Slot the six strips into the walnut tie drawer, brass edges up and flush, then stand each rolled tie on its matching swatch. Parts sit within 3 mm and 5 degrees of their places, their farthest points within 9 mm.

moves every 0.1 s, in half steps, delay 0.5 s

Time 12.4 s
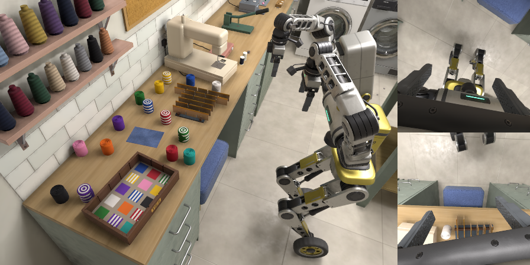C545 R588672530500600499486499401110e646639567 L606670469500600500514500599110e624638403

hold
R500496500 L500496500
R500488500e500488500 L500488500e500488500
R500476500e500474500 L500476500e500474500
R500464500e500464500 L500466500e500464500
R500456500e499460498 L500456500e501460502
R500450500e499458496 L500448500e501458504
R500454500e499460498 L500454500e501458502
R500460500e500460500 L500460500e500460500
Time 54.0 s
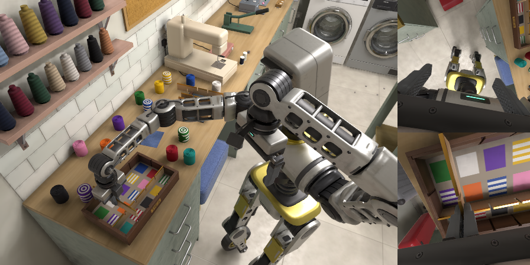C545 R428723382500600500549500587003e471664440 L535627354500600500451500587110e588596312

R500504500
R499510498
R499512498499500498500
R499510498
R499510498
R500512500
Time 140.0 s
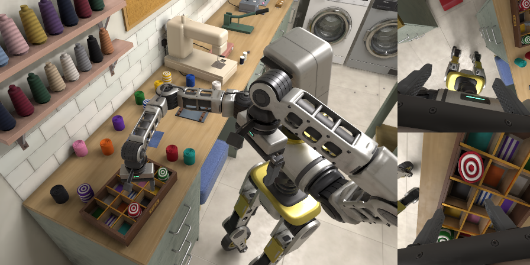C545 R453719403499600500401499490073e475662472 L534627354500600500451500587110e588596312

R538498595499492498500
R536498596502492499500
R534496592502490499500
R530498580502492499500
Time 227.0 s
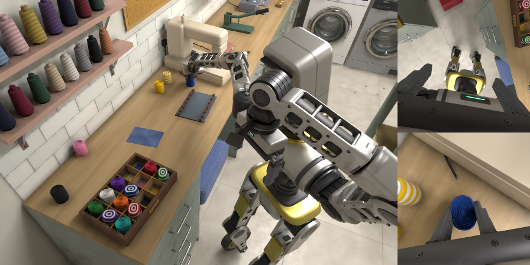C545 R489730599483584552595500531036e545659522 L534627354500600500451500587110e588595312

R465492396495482498500
R466492397495482498500
R466492397497482499500
R465492396497480499500e506492498
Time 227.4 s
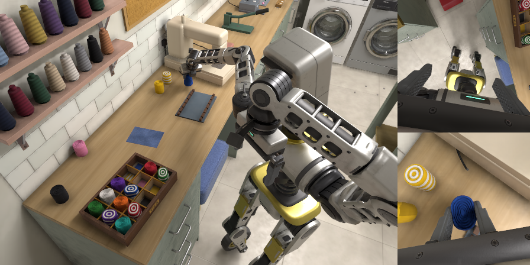C545 R484722582479585548591499541036e552651521 L535627354500600500451500587110e588595312

R466490397496480499500
R466490397496482499500
R468492397497482499500
R466490397497480499500
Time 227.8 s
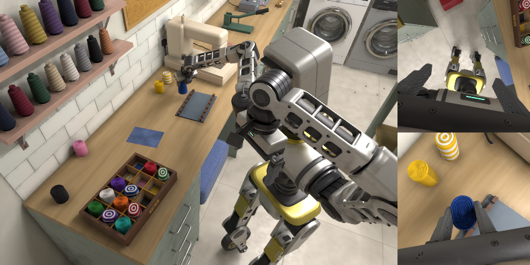C545 R477721562475586544586499552036e555645520 L535627354500600500451500587110e588595312

R466490397498480501500
R466490397498482501500e467510503
R465490396498482501500e463516504
R466490397500480500500
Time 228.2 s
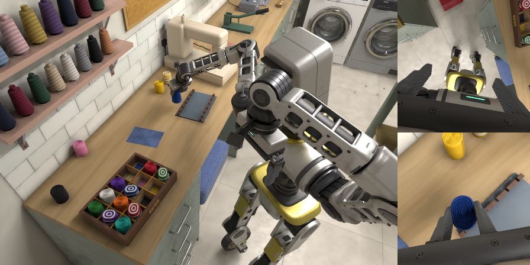C545 R469718536469587537576499565036e553644520 L534627354500600500451500587110e588595312

R466490397500480500500
R466490397499482503500
R466490397499482503500
R466490397501480502500
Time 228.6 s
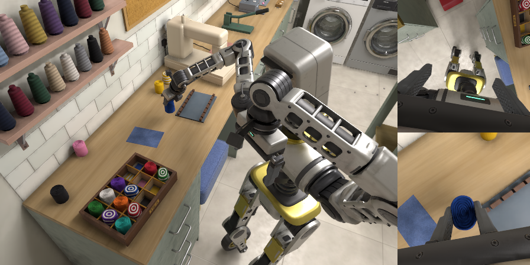C545 R462716516464588532567500574036e547645520 L534627354500600500451500587110e588596312

R465490396501480502500
R465488396501482502500
R466488397501482502500
R466490397501480504500
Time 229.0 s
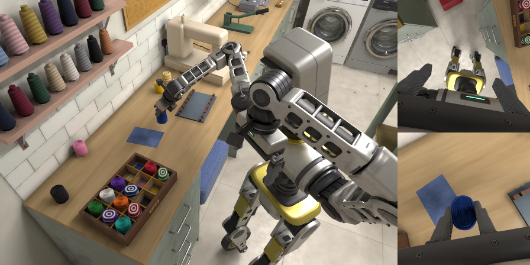C545 R455714494459587527556501583036e534649520 L535627354500600500451500587110e588596312

R466490397501480504500
R468488397501482504500
R469488401501482504500
R471490411501484504500
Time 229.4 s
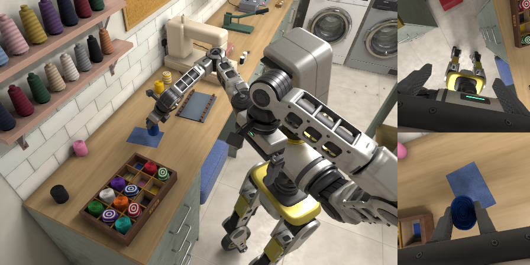C545 R447712471455587521543501590036e516654516 L534627354500600500451500587110e588595312

R476496426501486504500e447512453
R483506451e468506469
R491514475501496502500
R499516492
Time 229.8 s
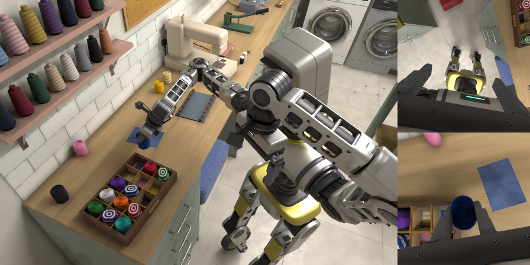C545 R440709449450585516530500595036e499662505 L534627354500600500451500587110e588595312

hold
hold
hold
R502512499
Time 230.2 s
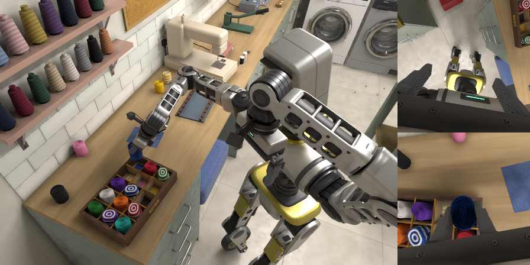C545 R436711437447584513523499597036e490664498 L534627354500600500451500587110e588595312

R503526497
R501538497
R500544500
R500548500
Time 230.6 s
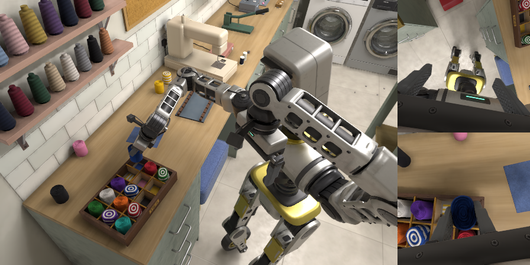C545 R436711437447584513523500597036e490665497 L535627354500600500451500587110e588596312

R502546499
R502538499
R500528500
R500514500
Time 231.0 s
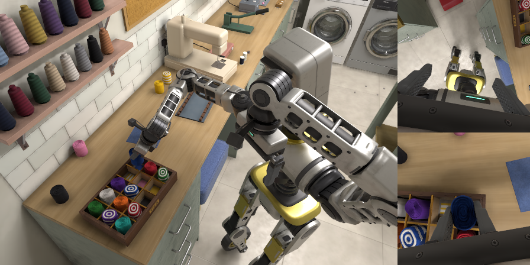C545 R436720437447584513523500597036e490667497 L534627354500600500451500587110e588596312

hold
hold
hold
hold
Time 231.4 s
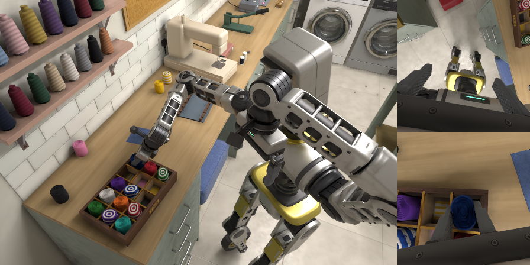C545 R436728437447584513523500597036e490669496 L534627354500600500451500587110e588596312

hold
hold
R498498501
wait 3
R500500500500500500513
hold
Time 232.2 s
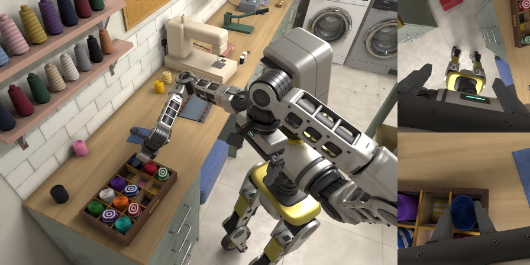C545 R436728437447584513523500597036e490669496 L534627354500600500451500587110e588596312

hold
hold
hold
hold
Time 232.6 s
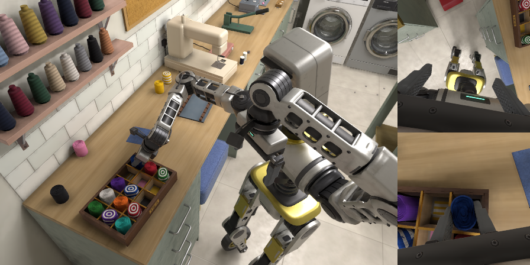C545 R436728437447584513523500597041e490669496 L534627354500600500451500587110e588596312

R502484499500500500524
R501466504
R501458527500504500500
R504462554499508498500
R506474583497512497500
R507490604499516496500
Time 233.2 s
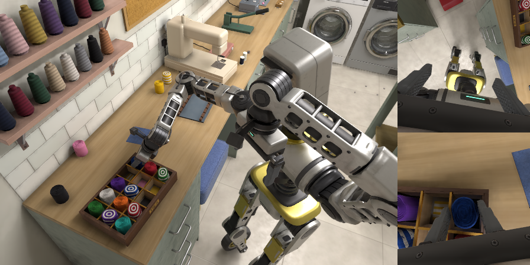C545 R436725437447584513523500597063e490669496 L534627354500600500451500587110e588596312

R507500612499518496500
R507500612499518498500
R508500614499518498500
R508500614499518498500
